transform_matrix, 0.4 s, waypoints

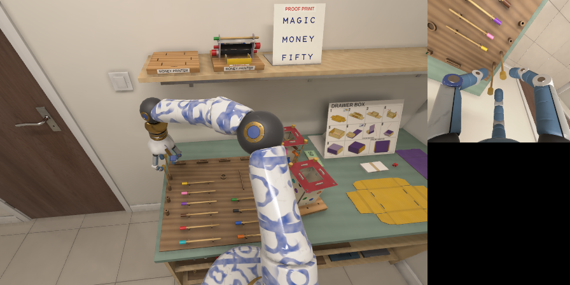R 503 326 1012, 6 4 -100, -9 99 4, 44, tips 0 -30 147, 26 15 147, -26 15 147. Base. Head -2 43. Camera 23 150 1563, 73 -2 -68, -3 -100 0
matrix: -0.994 -0.094 0.063 0.503 -0.091 0.995 0.042 0.326 -0.067 0.036 -0.997 1.012; gripper: 0.044; thumb: 0.000 -0.030 0.147; index: 0.026 0.015 0.147; middle: -0.026 0.015 0.147
base: 0.000 0.000 0.000
head: -0.029 0.753

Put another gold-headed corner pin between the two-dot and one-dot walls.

matrix: -0.992 -0.102 0.069 0.504 -0.099 0.994 0.051 0.339 -0.073 0.044 -0.996 1.006; index: 0.027 0.015 0.147
head: -0.030 0.753
